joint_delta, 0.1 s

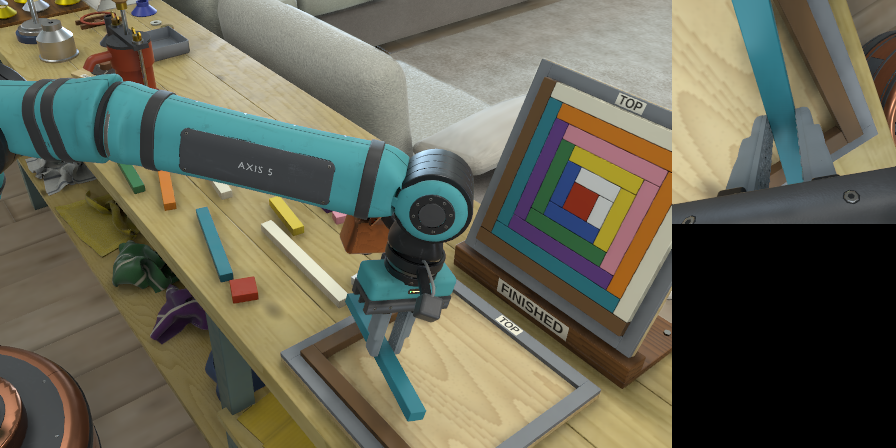R joints 40 26 73 -6 93 -121, 667 -536 74, -22 5 -97, -96 15 23, 20. Base. Camera 329 -1047 719, 37 71 -60, 88 -47 -1

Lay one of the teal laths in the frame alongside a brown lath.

R514510496458494378480 B500500500
